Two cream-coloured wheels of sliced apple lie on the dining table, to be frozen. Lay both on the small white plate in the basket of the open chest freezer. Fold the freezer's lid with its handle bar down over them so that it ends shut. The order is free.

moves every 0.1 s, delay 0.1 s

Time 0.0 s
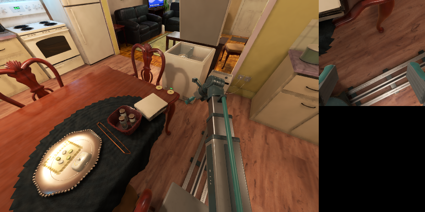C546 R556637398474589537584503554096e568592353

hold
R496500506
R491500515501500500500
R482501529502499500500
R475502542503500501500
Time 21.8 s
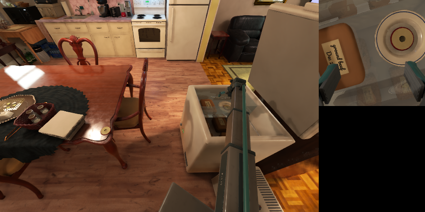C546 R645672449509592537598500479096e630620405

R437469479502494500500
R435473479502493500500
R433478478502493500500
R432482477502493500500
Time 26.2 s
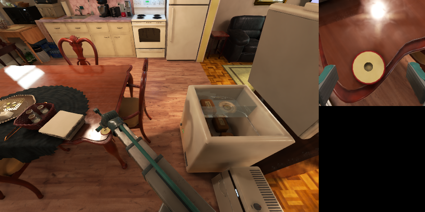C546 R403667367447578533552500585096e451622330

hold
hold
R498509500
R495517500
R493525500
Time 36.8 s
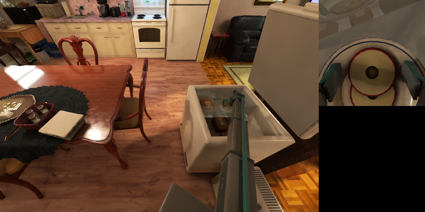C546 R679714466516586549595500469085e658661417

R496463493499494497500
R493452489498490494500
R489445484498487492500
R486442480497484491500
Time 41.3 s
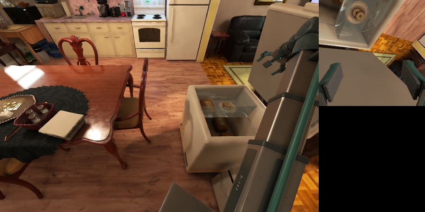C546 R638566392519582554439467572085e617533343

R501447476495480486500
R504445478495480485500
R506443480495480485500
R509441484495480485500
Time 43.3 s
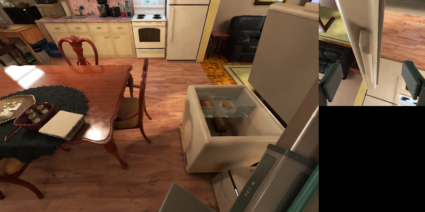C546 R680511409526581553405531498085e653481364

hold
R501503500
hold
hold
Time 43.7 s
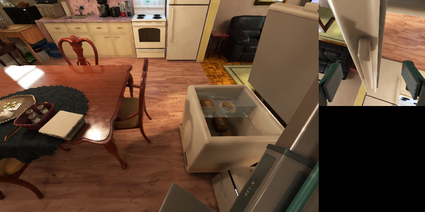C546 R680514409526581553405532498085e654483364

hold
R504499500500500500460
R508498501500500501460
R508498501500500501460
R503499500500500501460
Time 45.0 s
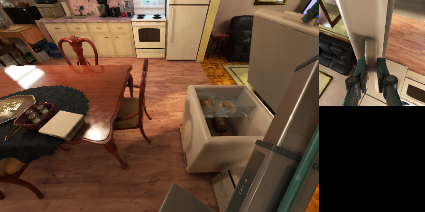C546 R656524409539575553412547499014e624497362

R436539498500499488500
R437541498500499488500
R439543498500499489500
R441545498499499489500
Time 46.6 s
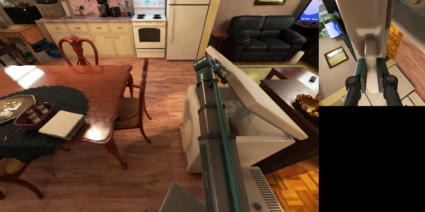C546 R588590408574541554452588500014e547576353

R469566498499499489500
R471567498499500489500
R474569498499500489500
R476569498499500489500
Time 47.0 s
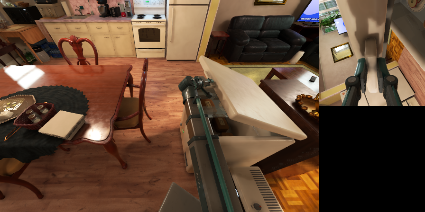C546 R578612407579529554465594500014e536599352

R479570498499500489500
R481571498499500489500
R484571498499500489500
R487570498499500489500
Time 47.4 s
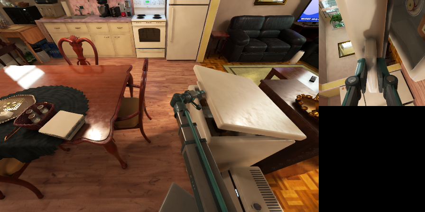C546 R571635407582518554479598500014e529624351

R490567498499500489500
R493563498499500490500
R495556498499500491500
R497550498499500492500
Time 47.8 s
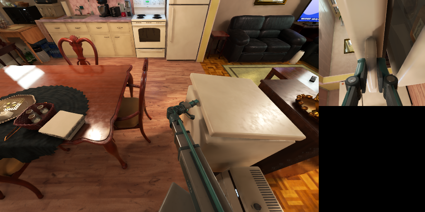C546 R568656407583507555491600500014e525647352

R499542498500500493500
R500535498500501495500
R501527498500501496500
R501520498500501497500
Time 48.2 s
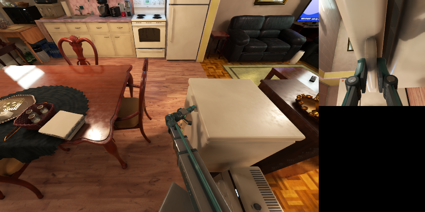C546 R567670407584502555498600500014e524661352

R501509498
hold
hold
hold
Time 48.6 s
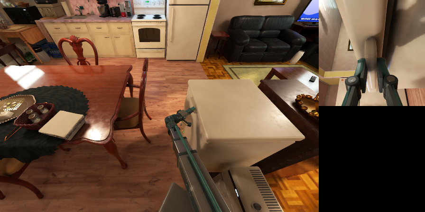C546 R567672407584500555500600500014e524664353

R501502499500500500540
R499500499500500500540
R492498500500500500540
R482493500500500499540
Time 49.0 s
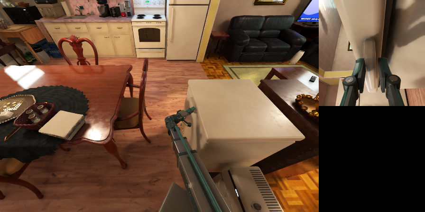C546 R566672407584500555500600500031e523664353

R470486500500501500540
R462479500500500500540
R461472499500500500538
R465469499
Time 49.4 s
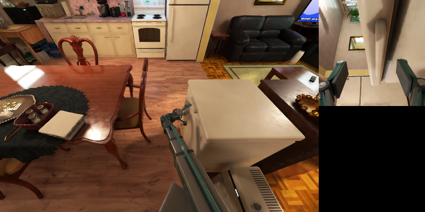C546 R555666407584500554500600500085e514659353

R472471499
R479476500
R487485500
hold
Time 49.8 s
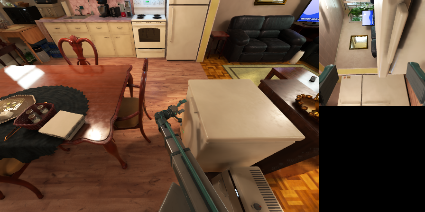C546 R547657407584500554500600500096e508652353

R498497500
R500499500
hold
hold
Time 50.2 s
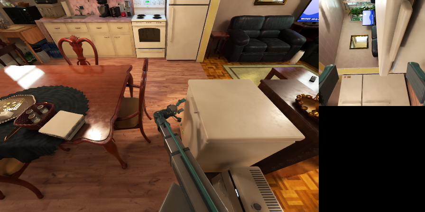C546 R547657407584500554500600500096e507651353

hold
hold
hold
hold
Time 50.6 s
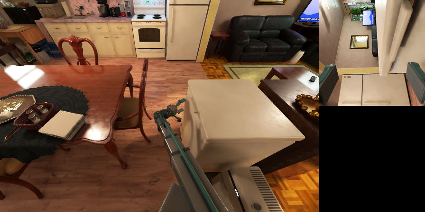C546 R547657407584500554500600500096e507651353

hold
hold
hold
hold
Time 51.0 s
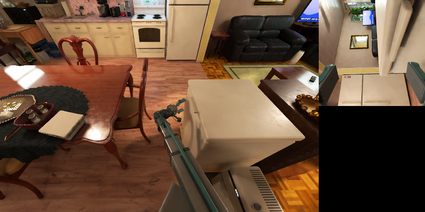C546 R547657407584500554500600500096e507651353

done
